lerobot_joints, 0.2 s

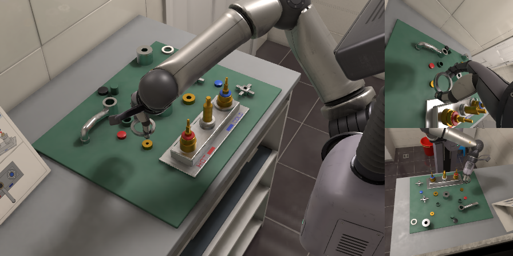R joints 136 22 54 103 -85 -85 116, 503 -74 113, 1 0 -100, 66 -75 0, 47, tips 12 10 104, 20 70 105, 5 70 105, -8 36 47. Torso joints 612. Camera 148 544 815, 26 -66 -71, -93 -37 1
{"j1.pos": 136.2, "j2.pos": 22.0, "j3.pos": 54.3, "j4.pos": 102.7, "j5.pos": -84.7, "j6.pos": -85.4, "j7.pos": 116.4, "grip.pos": 59, "thumb_x.pos": 12.5, "thumb_y.pos": 10.2, "thumb_z.pos": 104.4, "index_x.pos": 19.9, "index_y.pos": 70.0, "index_z.pos": 105.4, "middle_x.pos": 5.2, "middle_y.pos": 70.2, "middle_z.pos": 105.2, "ring_x.pos": -8.1, "ring_y.pos": 35.7, "ring_z.pos": 47.2, "t1.pos": 612.0}

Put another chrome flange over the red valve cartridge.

{"j1.pos": 144.9, "j2.pos": 29.2, "j3.pos": 56.4, "j4.pos": 112.3, "j5.pos": -80.7, "j6.pos": -90.0, "j7.pos": 115.2, "grip.pos": 40, "thumb_x.pos": 12.8, "thumb_y.pos": 24.8, "thumb_z.pos": 102.6, "index_x.pos": 19.8, "index_y.pos": 61.9, "index_z.pos": 104.6, "middle_x.pos": 5.2, "middle_y.pos": 63.7, "middle_z.pos": 104.1, "ring_x.pos": -8.1, "ring_y.pos": 35.0, "ring_z.pos": 47.9, "t1.pos": 611.1}
